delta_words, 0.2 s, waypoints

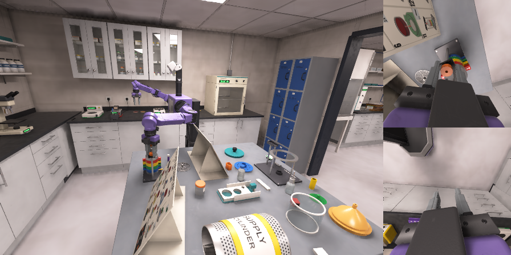R -598 334 1778, 0 100 0, -87 0 -50, 38. L -225 461 859, 0 100 0, -92 0 39, 36. Base. Camera 646, 1 32 95, 100 -4 0

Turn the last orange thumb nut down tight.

R away 1 tipaway 0 L right 1 up 1 away 1 ccw 60 open 1
